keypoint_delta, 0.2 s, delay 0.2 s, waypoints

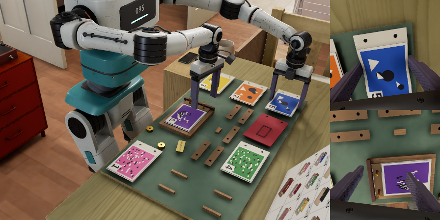R 155 750 1112, 0 100 0, -72 0 -69, 96. L 492 813 1200, 0 100 0, 83 0 -55, 102. Base. Camera 844, 1 58 81, 100 -1 0

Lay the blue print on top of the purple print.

R547498411551499455450500544 L498483499495501502504501498 B500500500
